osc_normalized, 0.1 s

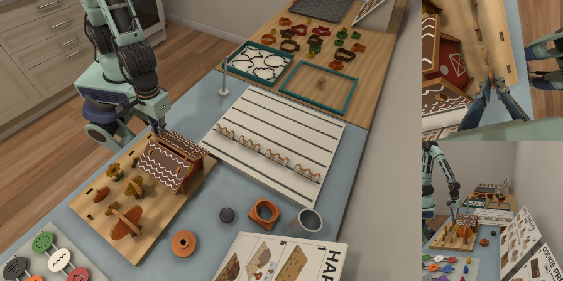R 254 -224 56, -1 0 -100, -93 38 1, 12. Base. Camera 512 -628 609, -12 60 -79, 98 21 0

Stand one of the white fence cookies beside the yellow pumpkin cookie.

[-0.003, 0.001, 0.087, 0.000, 0.000, 0.000, 0.68, 0.000, 0.000, 0.000]
